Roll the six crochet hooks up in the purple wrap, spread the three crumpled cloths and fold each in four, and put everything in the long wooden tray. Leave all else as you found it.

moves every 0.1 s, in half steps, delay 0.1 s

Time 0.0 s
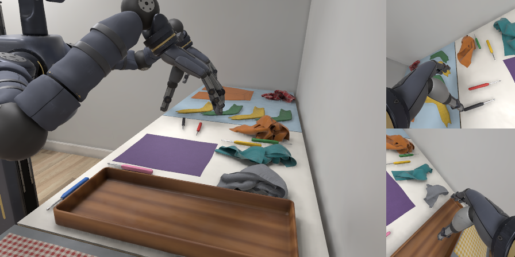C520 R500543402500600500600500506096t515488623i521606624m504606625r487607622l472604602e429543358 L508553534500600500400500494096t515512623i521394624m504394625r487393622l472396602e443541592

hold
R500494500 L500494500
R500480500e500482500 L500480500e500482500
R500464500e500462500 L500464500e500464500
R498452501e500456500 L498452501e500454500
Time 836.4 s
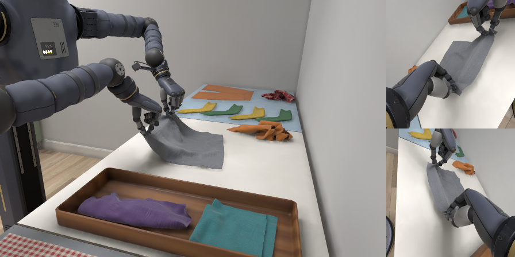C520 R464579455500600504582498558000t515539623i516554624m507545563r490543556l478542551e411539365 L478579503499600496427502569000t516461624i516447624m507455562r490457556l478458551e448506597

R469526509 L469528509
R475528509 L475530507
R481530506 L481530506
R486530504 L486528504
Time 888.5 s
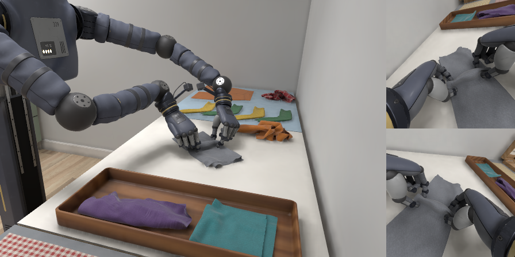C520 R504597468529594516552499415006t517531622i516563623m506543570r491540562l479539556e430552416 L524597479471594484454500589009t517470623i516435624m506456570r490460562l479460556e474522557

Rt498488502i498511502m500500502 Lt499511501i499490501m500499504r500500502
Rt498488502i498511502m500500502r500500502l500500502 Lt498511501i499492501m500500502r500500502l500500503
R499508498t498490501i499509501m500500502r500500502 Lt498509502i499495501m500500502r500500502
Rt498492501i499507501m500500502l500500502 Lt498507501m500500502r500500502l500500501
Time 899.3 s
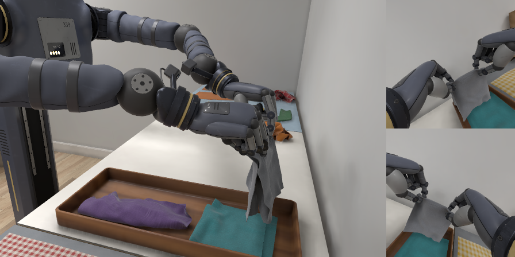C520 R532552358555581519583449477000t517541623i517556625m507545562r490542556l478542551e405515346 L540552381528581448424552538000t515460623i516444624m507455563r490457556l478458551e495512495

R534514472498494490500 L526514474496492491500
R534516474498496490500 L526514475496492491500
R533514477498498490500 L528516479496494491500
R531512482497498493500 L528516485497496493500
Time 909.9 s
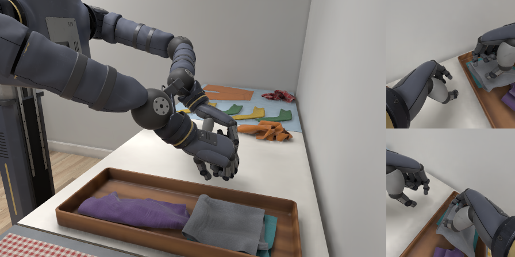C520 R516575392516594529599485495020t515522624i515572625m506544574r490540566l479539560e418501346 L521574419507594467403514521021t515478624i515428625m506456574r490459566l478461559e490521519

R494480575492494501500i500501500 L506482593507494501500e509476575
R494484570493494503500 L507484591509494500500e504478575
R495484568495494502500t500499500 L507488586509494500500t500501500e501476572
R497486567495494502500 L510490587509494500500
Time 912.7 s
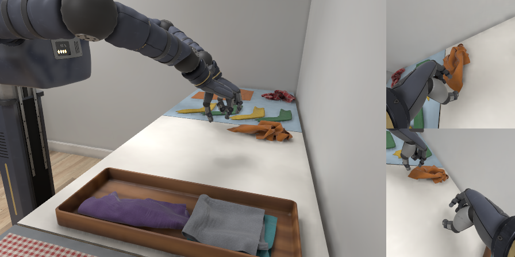C520 R523567462508599510594490532024t515520624i515574625m506544574r490540566l479539560e454497385 L540578519506600494400505494024t515480624i515426625m506456574r490459566l478461559e469507585

L528524518502484504500
L537534525502476504500
L538536527502474504500
L529532522502474504500
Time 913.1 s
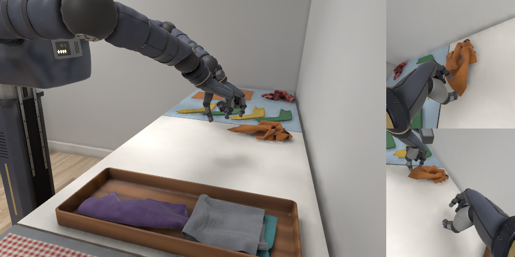C520 R523567462508599510594490532024t515520624i515574625m506544574r490540566l479539560e454497385 L548586525503600495403502476024t515480624i515426625m506456574r490459566l478461559e472510581

L519530513502474504500
L511530506502480504500
L505530502501490502500
L501530502
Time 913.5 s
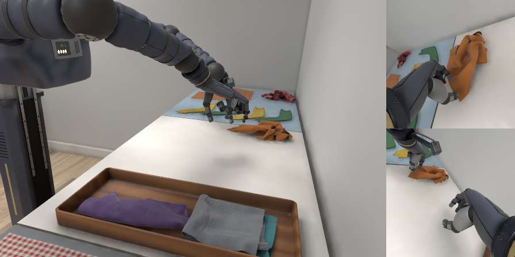C520 R523567462508599510594490532024t515520624i515574625m506544574r490540566l479539560e454497385 L550591526501600496406500465024t515480624i515426625m506456574r490459566l478461559e476513576

L498526501
L498520501
L500514500
L502508499
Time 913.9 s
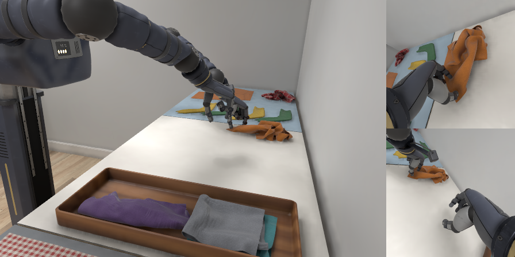C520 R523567462508599510594490532024t515520624i515574625m506544574r490540566l479539560e454497385 L549596526502600496406500465024t515480624i515426625m506456574r490459566l478461559e476515575

L500504500
L498504501
hold
Lt501497500i500504499
L500504500t501491499i501510498m500500498r500500498l501500498
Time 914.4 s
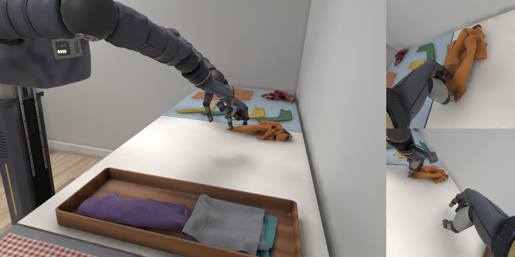C520 R523567462508599510594490532024t515520624i515574625m506544574r490540566l479539560e454497385 L550597526502600496406500465024t515480624i515426625m506456574r490459566l478461559e476516575

L503502501t502484497i502516497m500500497r500500497
Lt502484497i502515497m500500497l501500497
L503502501t501487497i501511497m500500497r500500497
L503500501t500492498i500507498m500500497r500500497l501500498
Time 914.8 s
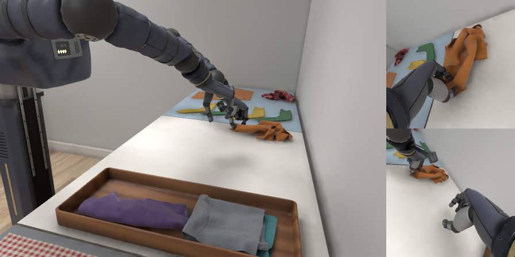C520 R523567462508599510594490532024t515520624i515574625m506544574r490540566l479539560e454497385 L550597526501600496406500465001t517465621i517442622m506457571r490459563l479460557e476516575

Lt500494499i500505499m500500497l500500498
L502500499m500500497r500500497l500500498
L503500501t500495499i500505499m500500497l500500498
L503500501t500496499i500505499m500500497r500499497l500499498
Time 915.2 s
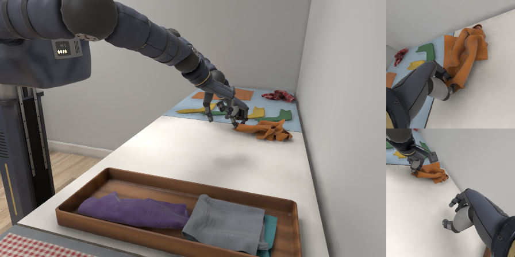C520 R523567462508599510594490532024t515520624i515574625m506544574r490540566l479539560e454497385 L551597526502600496406500465000t516460621i517445622m506456567r490460560l479460554e476516574

Lt500494498i501507498m500500497l500499498
L503500501t500494499i501506499r500499498l500499498
Lt500492498i501507498m500499498r500499498
L503500501t500491498i501508498l500499499
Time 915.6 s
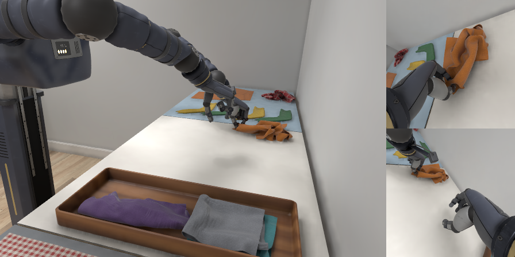C520 R523567462508599510594490532024t515520624i515574625m506544574r490540566l479539560e454497385 L551597527502600496406500465000t516461622i517446623m506456564r490459557l478459552e476516574

Lt501490497i502510497r499499499l500499499
L503500501m500499499r499499499
L503500501t501489496i502511496
L504500500t500488496
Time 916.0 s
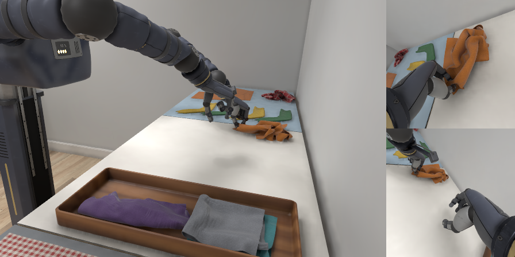C520 R523567462508599510594490532024t515520624i515574625m506544574r490540566l479539560e454497385 L552597527502600496406500465000t517461623i517447624m506455563r490458556l478458551e477516574

Lr500499500
hold
hold
Li502512495
Lt501487495
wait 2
R491494484499504498500 L500496500
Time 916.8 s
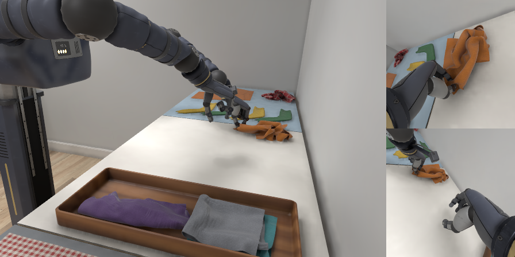C520 R523567462508599510594490532024t515520624i515574625m506544574r490540566l479539560e454497385 L552597527502600496406500465000t517461623i517446624m506455562r490457556l478458551e477516574

R483486470501506497500 L497492499502502499500e501490502
R478482464501506497500 L497484497501504497500e500488504
R478482464501506497500 L496476495e497488508
R478482466501506497500 L494472496500502500500
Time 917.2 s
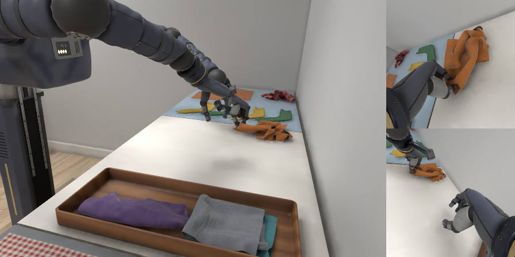C520 R519564455510599510595487527024t515520624i515574625m506544574r490540566l479539560e450495378 L551594526503600497406501467000t517461623i517446624m506455562r490457556l478458551e476514575

R479484468501506497500 L493470494502504499500
R478484466499506498500 L492462491501510497500
R478484466499506498500 L486454484501514497500
R478484466501508497500 L481444478501516497500
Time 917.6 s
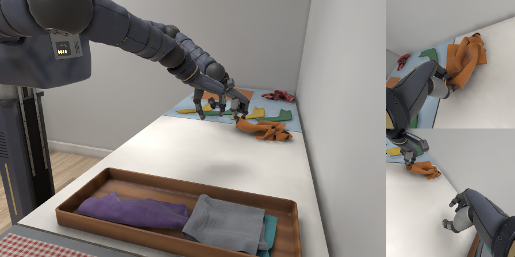C520 R514560448513599510596485523024t515520624i515574625m506544574r490540566l479539560e445494370 L550586524504600498404503473000t517461623i517446624m506455562r490457556l478458551e475511578

R478484466502508499500e473486468 L479436472501518497500
R480484465501506497500 L477430467499518498500e491470515
R480484465499506498500 L476428465499518498500
R478484466499506498500 L476428465500516496500
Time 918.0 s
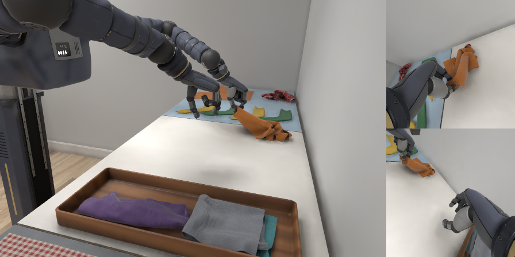C520 R510557441515598510597483518024t515520624i515574625m506544574r490540566l479539560e439491363 L545573518505600497401505485000t517461623i517446624m506455562r490457556l478458551e473505581

R479486468501506497500 L476434465500516496500
R489490479 L478438466501516497500
L481442467501516497500
L484446468499516498500
